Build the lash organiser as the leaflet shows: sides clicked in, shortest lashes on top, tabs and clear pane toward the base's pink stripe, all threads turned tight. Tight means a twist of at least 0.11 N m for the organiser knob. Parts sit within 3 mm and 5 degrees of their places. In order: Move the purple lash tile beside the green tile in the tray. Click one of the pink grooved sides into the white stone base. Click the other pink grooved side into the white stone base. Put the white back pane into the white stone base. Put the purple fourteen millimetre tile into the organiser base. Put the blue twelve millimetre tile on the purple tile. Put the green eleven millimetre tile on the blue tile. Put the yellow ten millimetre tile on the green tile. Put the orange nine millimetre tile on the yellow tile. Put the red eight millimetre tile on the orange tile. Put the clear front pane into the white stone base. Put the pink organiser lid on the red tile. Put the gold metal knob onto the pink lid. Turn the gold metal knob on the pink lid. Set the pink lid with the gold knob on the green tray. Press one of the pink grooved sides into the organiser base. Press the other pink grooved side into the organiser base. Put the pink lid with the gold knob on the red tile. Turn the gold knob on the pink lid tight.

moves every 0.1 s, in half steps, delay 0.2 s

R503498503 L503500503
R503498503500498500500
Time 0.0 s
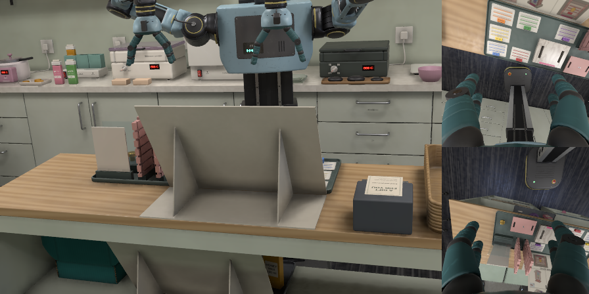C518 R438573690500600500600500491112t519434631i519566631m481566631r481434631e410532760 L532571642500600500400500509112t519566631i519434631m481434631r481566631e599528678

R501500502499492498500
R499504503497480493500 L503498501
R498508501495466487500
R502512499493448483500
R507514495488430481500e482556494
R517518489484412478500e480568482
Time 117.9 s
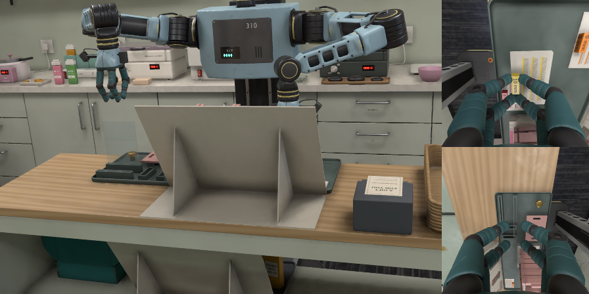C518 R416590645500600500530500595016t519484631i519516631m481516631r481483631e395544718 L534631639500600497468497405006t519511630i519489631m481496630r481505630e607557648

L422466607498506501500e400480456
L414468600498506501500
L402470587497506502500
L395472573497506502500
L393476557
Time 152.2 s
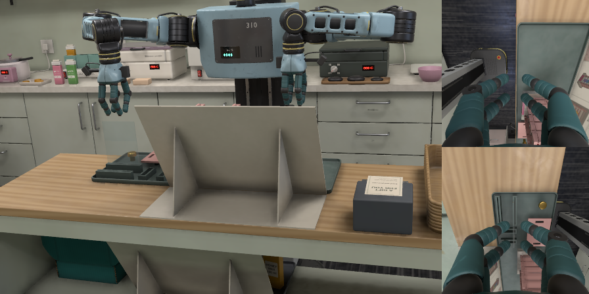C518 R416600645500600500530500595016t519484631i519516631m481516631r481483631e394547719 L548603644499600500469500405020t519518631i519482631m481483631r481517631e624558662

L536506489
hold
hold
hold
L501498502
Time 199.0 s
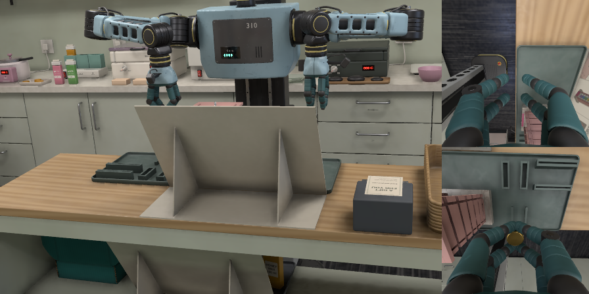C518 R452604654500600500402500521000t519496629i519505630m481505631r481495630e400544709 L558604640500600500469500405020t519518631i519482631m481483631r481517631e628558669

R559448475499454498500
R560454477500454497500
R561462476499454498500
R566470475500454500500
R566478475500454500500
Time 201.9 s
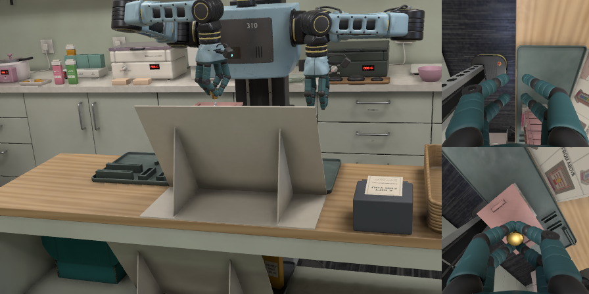C518 R486591640500600500419500442000t519496629i519505630m481505631r481495630e425538685 L558604640500600500469500405020t519518631i519482631m481483631r481517631e628558669

R500506503
R500508503
R498508504
R498510504
R498508504
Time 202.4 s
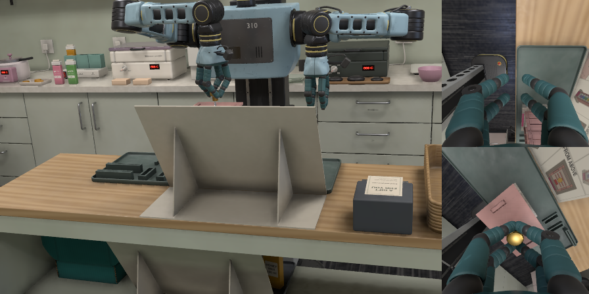C518 R487592640500600500419500442000t519496629i519505630m481505631r481495630e425539685 L558604640500600500469500405020t519518631i519482631m481483631r481517631e628558669

R500506503
hold
hold
hold
R498504504
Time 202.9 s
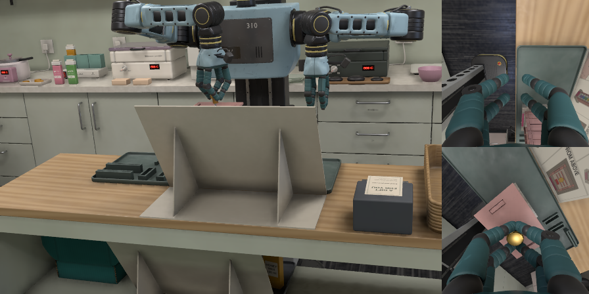C518 R487593640500600500419500442000t519496629i519505630m481505631r481495630e425540685 L558604640500600500469500405020t519518631i519482631m481483631r481517631e628558669

R498508504500506500500
R498508504500544500500
R500504503500586500500e504486502
R500500503498618501500
R500500503498630501500
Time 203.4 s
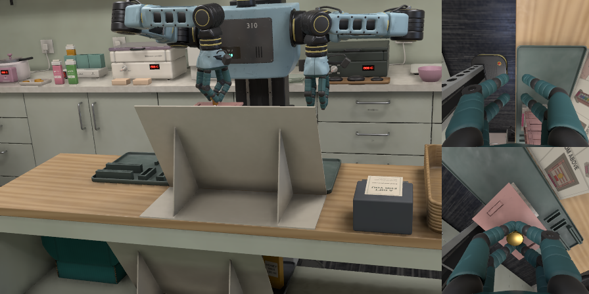C518 R487595640500600501408500460000t519496629i519505630m481505631r481495630e425539685 L558604640500600500469500405020t519518631i519482631m481483631r481517631e628558669

R500500503498634501500
R500500503500634500500
R500500503499634498500e506478505
R498500501500634500500
R498500501498634501500
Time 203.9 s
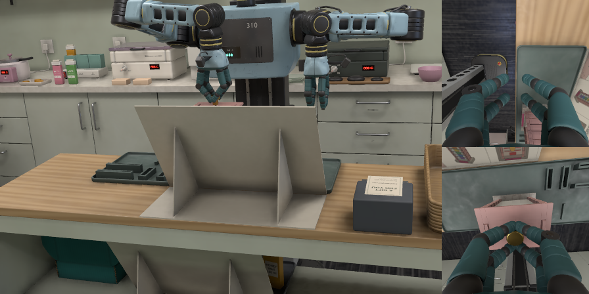C518 R487595640500600500422500563000t519496629i519505630m481505631r481495630e426535686 L558604640500600500469500405020t519518631i519482631m481483631r481517631e628558669

R498500501500634500500
R500500503498634501500
R498500504500634500500e511472509
R498500504500634500500
R498500504500634500500
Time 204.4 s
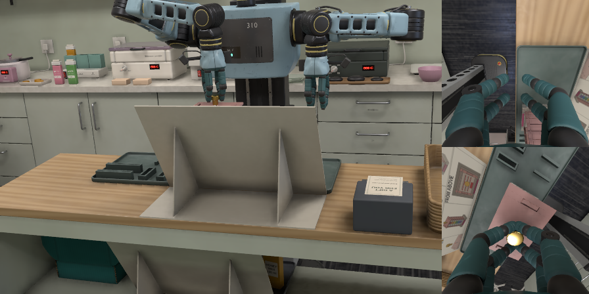C518 R487595640500600500502500600000t519496629i519505630m481505631r481495630e427530688 L558604640500600500469500405020t519518631i519482631m481483631r481517631e628558669

R500500503500634500500
R497500502500634500500
R498500504500634500500
R498500504501634502500
R500500503501634502500
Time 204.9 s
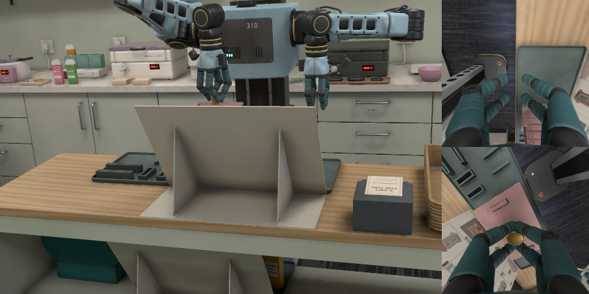C518 R487595640500600500585500552000t519496629i519505630m481505631r481495630e430524690 L558604640500600500469500405020t519518631i519482631m481483631r481517631e628558669

R500500503500626500500e524470510
R500500503500590500500
hold
R498500504500516500500
hold
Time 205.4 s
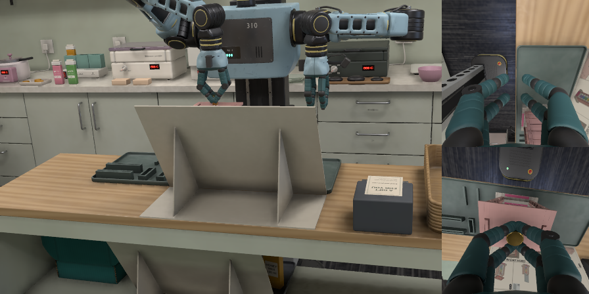C518 R487595640500600500597500476000t519496629i519505630m481505631r481495630e434519692 L558604640500600500469500405020t519518631i519482631m481483631r481517631e628558669

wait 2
Rt499525483i500462468m500460465r500539467
Rt499517489i500470479m500469477r500530478
Rt499501498i500492494m500492493r500508494
Rt499489502i500510501m500510500r500490501
Rt499488502i500512501m500512500r500488501
Ri500512502r500488502
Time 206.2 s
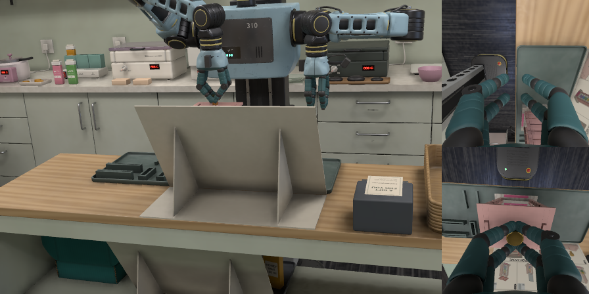C518 R487595640500600500597500475000t519494629i519506629m481506630r481495630e434518692 L558604640500600500469500405020t519518631i519482631m481483631r481517631e628558669

Rt500494501i500509502m500508501r500489502
Ri500503501m500503501r500496501
R498498501500492500500t500499500r500499500
R498498501500456500500
R498498501500414500500t500501500
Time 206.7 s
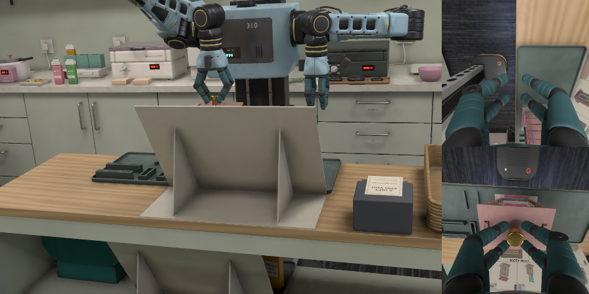C518 R487595640500600500597500475019t518482631i519518631m481517631r481482631e434518692 L558604640500600500469500405020t519518631i519482631m481483631r481517631e628558669

R500500503500382500500r500501500
R498500504500370500500
R498500504500368500500
R500500503500368500500
R500500503500368500500
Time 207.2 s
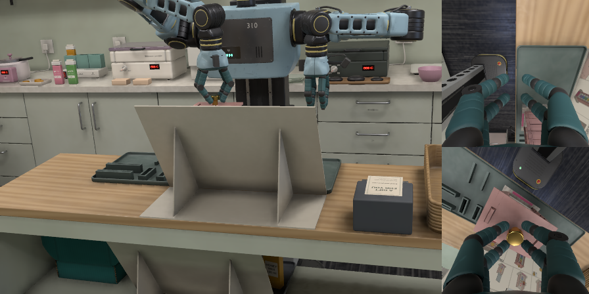C518 R487595640500600500590500544018t518483631i519517631m481517631r481483631e430524690 L558604640500600500469500405020t519518631i519482631m481483631r481517631e628558669

R500498503500368500500e489524491
R498498501499368498500
R498500504500368500500
R498500504500368500500
R498500504500368500500
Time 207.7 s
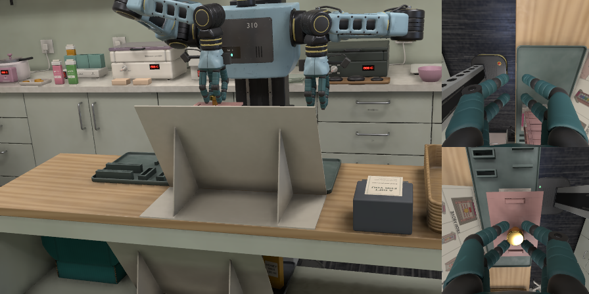C518 R487595640500600500512500599018t518483631i519517631m481517631r481483631e427530688 L558604640500600500469500405020t519518631i519482631m481483631r481517631e628558669

R500498503500368500500
R498498501500368500500e494520495
R500498503500368500500
R497500502500368500500
R498500504500368497500
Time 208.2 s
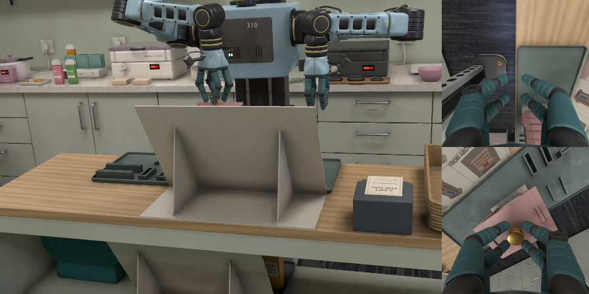C518 R487595640499600500424499565018t518483631i519517631m481517631r481483631e426535686 L558604640500600500469500405020t519518631i519482631m481483631r481517631e628558669

R498500504502368499500
R500500503500368500500e498516497
R500498503500368500500
R500498503499368498500
R500498503500368500500
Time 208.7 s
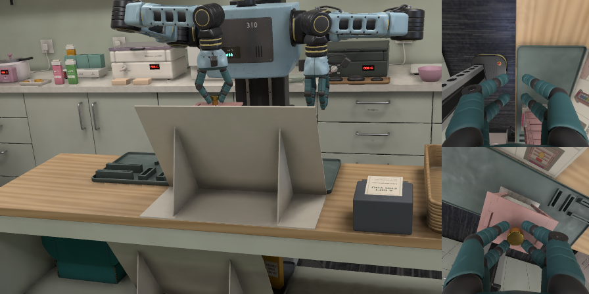C518 R487595640500600500404500471018t518483631i519517631m481517631r481483631e425539685 L558604640500600500469500405020t519518631i519482631m481483631r481517631e628558669

R498500501500368500500
R497500502500368500500
R500500503502368499500e498514497
R498500504500368500500
R500498503500368500500
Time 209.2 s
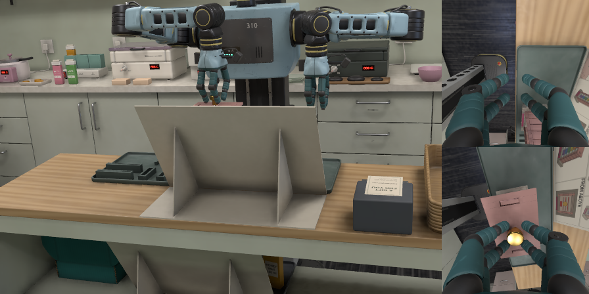C518 R487595640500600500481500402018t518483631i519517631m481517631r481483631e424543684 L558604640500600500469500405020t519518631i519482631m481483631r481517631e628558669

R500498503500374500500
R500500503500412500500
R497500502500454500500
R498500504
hold
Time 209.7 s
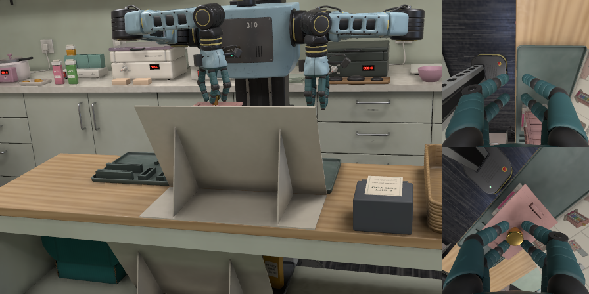C518 R487595640500600500554500416018t518483631i519517631m481517631r481483631e424545684 L558604640500600500469500405020t519518631i519482631m481483631r481517631e628558669

hold
Rt500505500i500494500m500494500r500505500
hold
Rt500505500i500494500m500494500r500505500
Rt500505500i500494500m500494500r500505500
Rt500505500i500494500m500494500r500505500
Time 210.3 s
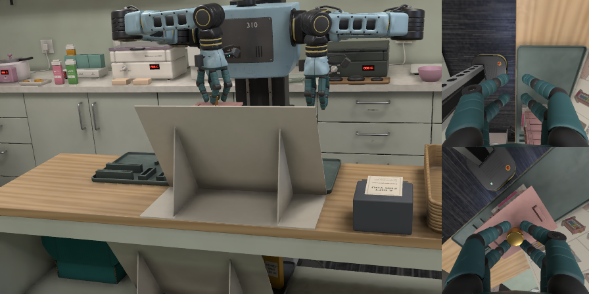C518 R487595640500600500556500417010t518487631i519513631m481513631r481486631e424545684 L558604640500600500469500405020t519518631i519482631m481483631r481517631e628558669

Rt500505500i500494500m500494500r500505500
Rt500505500i500495500m500499500r500501500
Rt500511495i500483491m500482491r500517492
Rt500521487i500468477m500467477r500532478
Rt500522485i500466474m500465474r500535475
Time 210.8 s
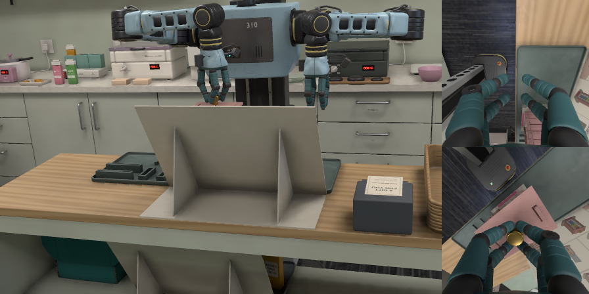C518 R487594640500600500556500417000t519493632i519508632m481509632r481490632e424545684 L558604640500600500469500405020t519518631i519482631m481483631r481517631e628558669

R500498503500506500500t500521487i500468477m500468478r500531479
R498498504500544500500i500469478r500530480
R498498504500586500500m500469479e502484503
R498498504500616500500t499520488m500469478r500530479
R500498503500628500500t499523486i500465473m500465474r500534475
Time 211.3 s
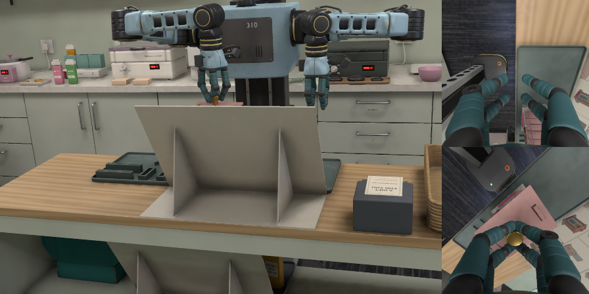C518 R487595640500600500537500407000t520495630i519505631m481505630r481495630e424545684 L558604640500600500469500405020t519518631i519482631m481483631r481517631e628558669

R500498503499632498500t499525483i500462469m500462469r500537471
R500498503497632500500t499527481i500460465m500460465r500539467
R498498504498632501500
R498498504500632500500
R498498504500632500500e503480505
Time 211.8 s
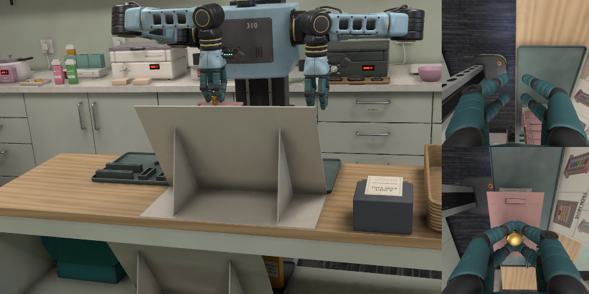C518 R487595640500600500453500412000t519496629i519505630m481504630r481495630e424541685 L558604640500600500469500405020t519518631i519482631m481483631r481517631e628558669

R498498504500632500500
R500498503500632500500
R500498503498632501500
R500500503498632501500
R500498503498632501500
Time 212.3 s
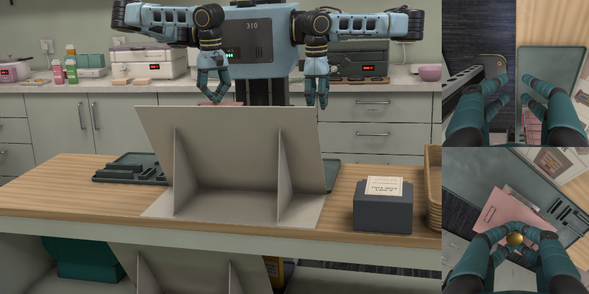C518 R486595640500600501400500491000t519496629i519505630m481504630r481495630e425538686 L558604640500600500469500405020t519518631i519482631m481483631r481517631e628558669

R500498503500632500500e506478505
R500498503500632500500
R500500503500632500500
R500500503498632501500
R500498503498632501500
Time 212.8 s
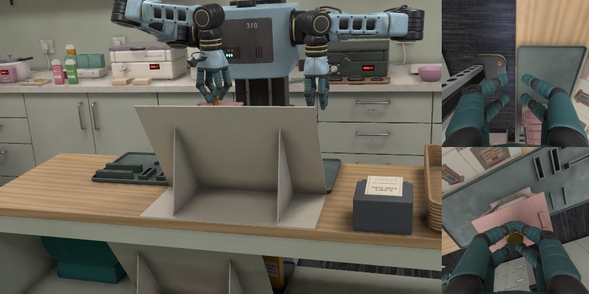C518 R487595640500600501438500578000t519496629i519505630m481505630r481495630e426533687 L558604640500600500469500405020t519518631i519482631m481483631r481517631e628558669

R500498503500632500500
R500500503500632500500e511472509
R497500502500632500500
R498500504500632500500
R497500502500632500500
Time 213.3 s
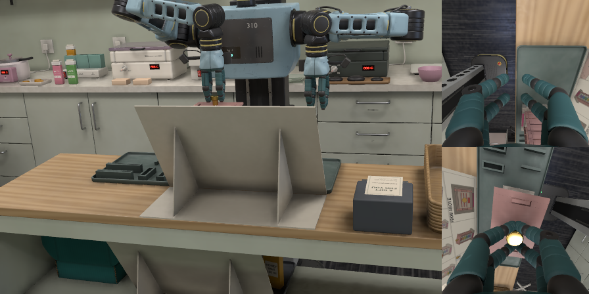C518 R487595640500600500541500591000t519496629i519505630m481505630r481495630e428528688 L558604640500600500469500405020t519518631i519482631m481483631r481517631e628558669

R497500502500632500500
R497500502500632500500
R500500503500632500500
R500500503500626500500
R498500504500588500500
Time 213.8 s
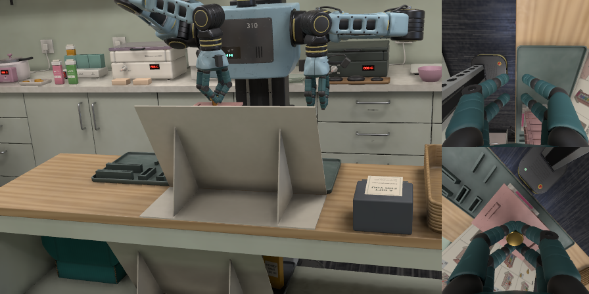C518 R487595640500600500597500526000t519496629i519505630m481504630r481495630e431522690 L558604640500600500469500405020t519518631i519482631m481483631r481517631e628558669

R498500504500546500500
hold
hold
hold
Rr500538467
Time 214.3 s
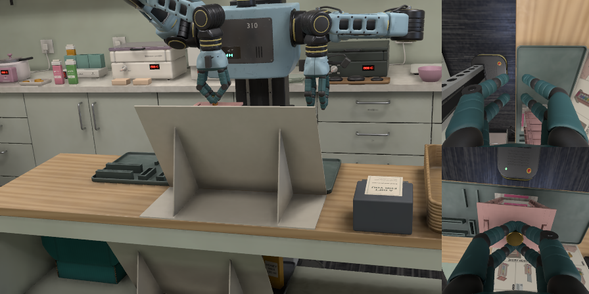C518 R487595640500600500597500477000t519496629i519505630m481505630r481495630e433520691 L558604640500600500469500405020t519518631i519482631m481483631r481517631e628558669

Rt499519488i500469477m500470477r500529478
Rt499502498i500492494m500492494r500508495
Rt499489501i500510500m500510500r500490501
Rt499488502i500512501m500512501r500488502
Rt499489502i500512502r500488502
R500498503t500494501i500510501m500509501r500490501
Rt500498500i500504500m500504500r500496500
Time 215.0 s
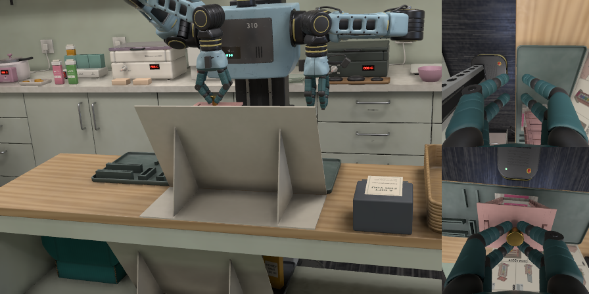C518 R486595640500600500597500477014t518484631i519514631m481514631r481486631e433520691 L558604640500600500469500405020t519518631i519482631m481483631r481517631e628558669

R500498503500494500500i500501500m500501500r500499500
R500500503500456500500i500499500r500501500
R497500502500414500500e490516493
R497498502500382500500
R498498501500372500500
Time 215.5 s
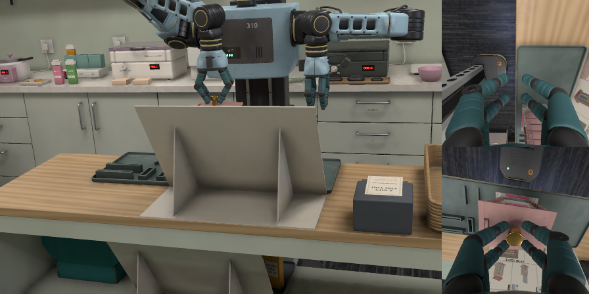C518 R487595640500600500600500499019t518482631i519518631m481517631r481482631e432521691 L558604640500600500469500405020t519518631i519482631m481483631r481517631e628558669

R500498503500368500500
R500500503500368500500
R498500504500368500500
R498500504500368500500
R500498503499368498500
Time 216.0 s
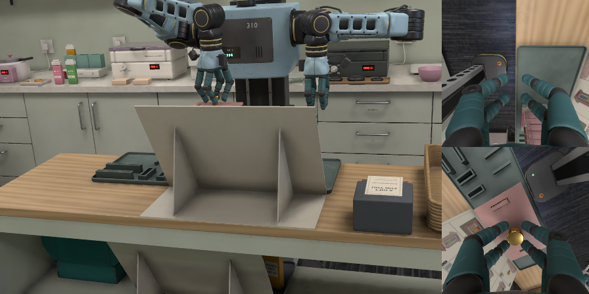C518 R487595640500600500557500582019t518482631i519517631m481517631r481483631e429527688 L558604640500600500469500405020t519518631i519482631m481483631r481517631e628558669

R500500503499368498500e493522493
R500500503500368500500
R498500504500368500500
R500498503500368500500
R497498502500368500500
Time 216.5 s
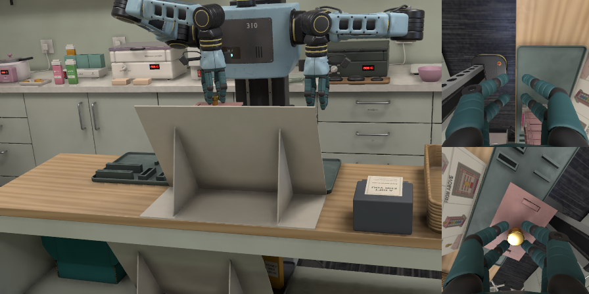C518 R487595640500600500462500593019t518482631i519517631m481517631r481483631e427532687 L558604640500600500469500405020t519518631i519482631m481483631r481517631e628558669

R497498502499368498500
R498500504499368498500
R500500503500368500500e497516495
R500500503500368500500
R500498503500368500500
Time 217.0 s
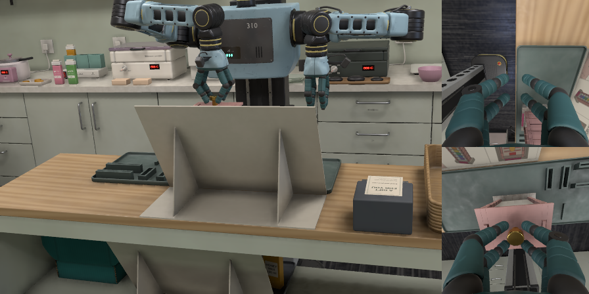C518 R486595640500600500402500519019t518482631i519517631m481517631r481483631e425538686 L558604640500600500469500405020t519518631i519482631m481483631r481517631e628558669

R500500503500368500500
R498500504500368500500
R498500504500368500500
R497498502500368500500e499510498
R498498501502368499500
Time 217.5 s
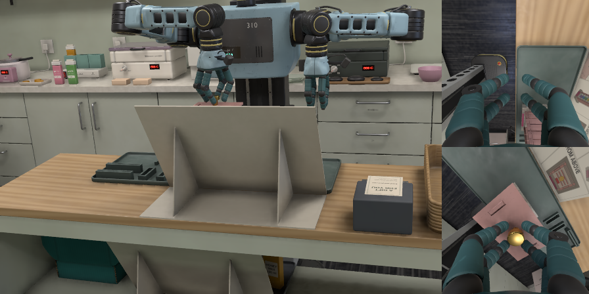C518 R487595640499600500430500428019t518482631i519517631m481517631r481483631e424541685 L558604640500600500469500405020t519518631i519482631m481483631r481517631e628558669

R500498503502368499500
R500500503502368499500
R500500503500368500500
R500500503499376498500
R500500503500412500500
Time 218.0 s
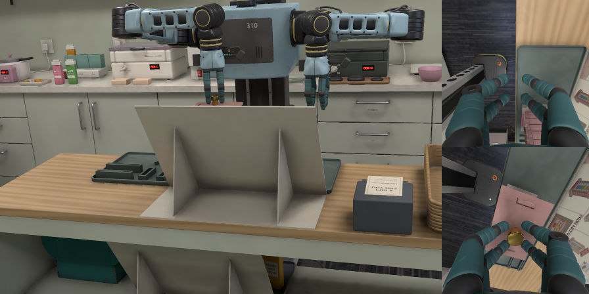C518 R487595640500600500522500402019t518482631i519517631m481517631r481483631e424544684 L558604640500600500469500405020t519518631i519482631m481483631r481517631e628558669

R497498502500454500500
hold
hold
hold
Rt500505500i500495500m500495500r500505500
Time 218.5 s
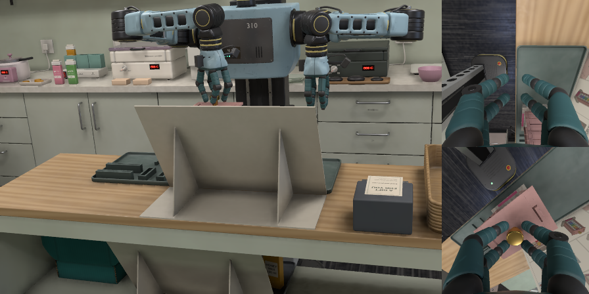C518 R486595640500600500558500418019t518482631i519517631m481517631r481483631e424546684 L558604640500600500469500405020t519518631i519482631m481483631r481517631e628558669

hold
Rt500505500i500495500r500505500
Rt500505500i500495500m500495500r500505500
Rt500505500i500495500m500495500r500505500
Rt500505500i500495500r500505500
Rt500505500i500495500m500495500r500505500
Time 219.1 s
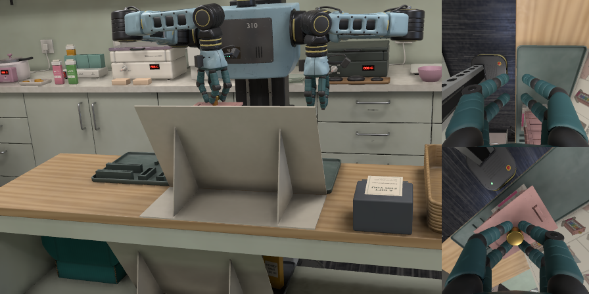C518 R486595640500600500557500418005t518490631i519511631m481511631r481489631e424546684 L558604640500600500469500405020t519518631i519482631m481483631r481517631e628558669

Rt500505500i500494500m500495500r500506500
R500500503t500502499i500497499m500498499r500503499
Rt500514493i500479489m500480490r500521489
Rt500525484i500464474m500465475r500536474
Rt500531478i500457462m500458464r500543463
R498498504500506500500i500458463
R498498504500544500500t499527480
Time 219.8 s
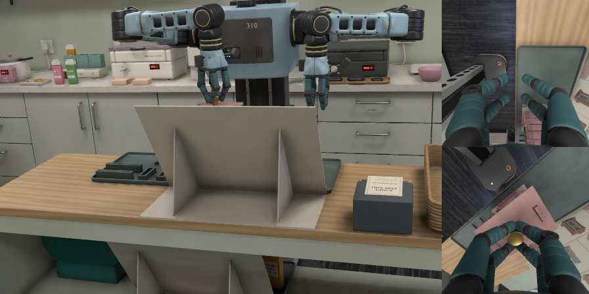C518 R487595640500600500557500418000t519496630i519506631m481505630r481495631e424546684 L558604640500600500469500405020t519518631i519482631m481483631r481517631e628558669

R498498504500586500500t499527481r500540465e501488502
R500498503500618500500
R500498503498628501500
R500498503498632501500
R498498504497632500500
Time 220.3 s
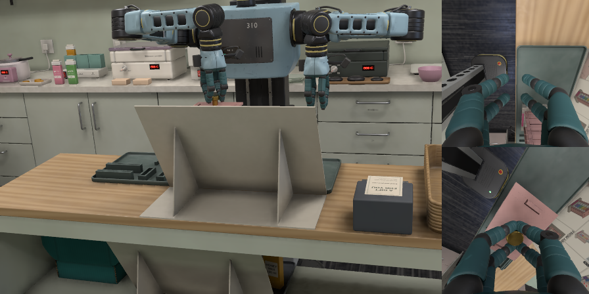C518 R486595640500600501511501401000t520497629i519506631m481505630r481495630e424544684 L558604640500600500469500405020t519518631i519482631m481483631r481517631e628558669

R498498504499632498500e501482504
R498500504499632498500
R500500503500632500500
R500500503500634500500
R500500503500634500500
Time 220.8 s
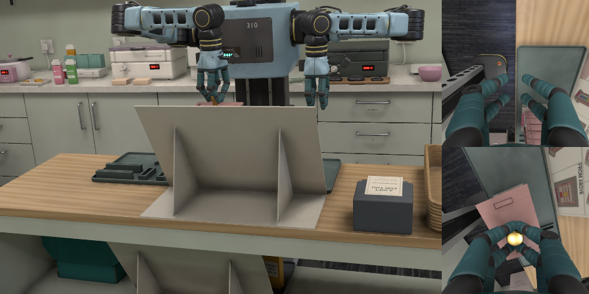C518 R486595640500600500423500436000t520497629i519506631m481505630r481495630e424540685 L558604640500600500469500405020t519518631i519482631m481483631r481517631e628558669

R500500503500632500500e505482504
R500500503500632500500
R500500503498632501500
R500500503498632501500
R500500503500632500500e508478504
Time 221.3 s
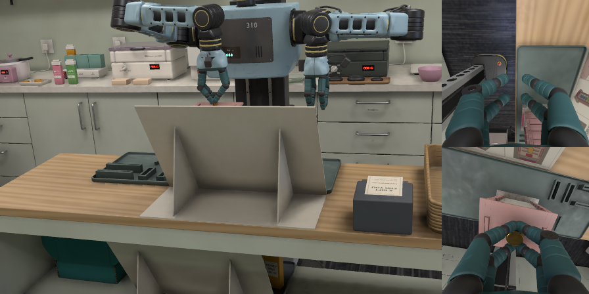C518 R487595640500600500408500539000t520497629i519506631m481505630r481495630e425536686 L558604640500600500469500405020t519518631i519482631m481483631r481517631e628558669

R498500501500632500500
R498500501500632500500
R498500501500634500500
R498500504500634500500
R498500504500632500500e513474508
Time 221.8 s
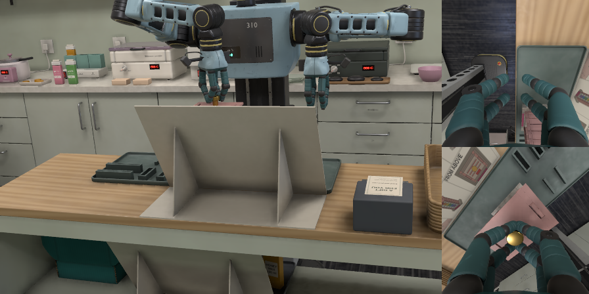C518 R487595640500600500472500596000t520497629i519506631m481505630r481495630e427532687 L558604640500600500469500405020t519518631i519482631m481483631r481517631e628558669

R498500504500632500500
R498500501500632500500
R498500501500632500500
R497500502500632500500
R498500504500632500500
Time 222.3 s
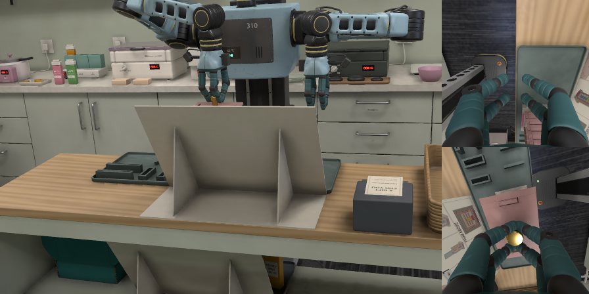C518 R487595640500600500573500569000t520497629i519506631m481505630r481495630e429526689 L558604640500600500469500405020t519518631i519482631m481483631r481517631e628558669

R498500504500632500500
R498500504500626500500e521470509
R498500504500590500500
hold
hold
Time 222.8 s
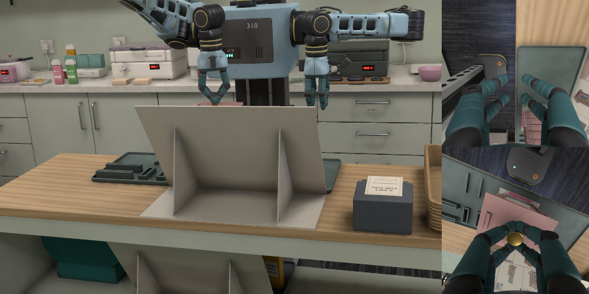C518 R487595640500600500599500489000t520497629i519506631m481505630r481495630e433520691 L558604640500600500469500405020t519518631i519482631m481483631r481517631e628558669

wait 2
Rt499526481i500459464m500461466r500539465
Rt499518488i500468476m500470478r500530477
Rt499501498i500490493m500492494r500508494
Rt499488501i500509499m500510500r500490500
Rt499487502i500511500m500512501r500488501
Rt499488502r500488501
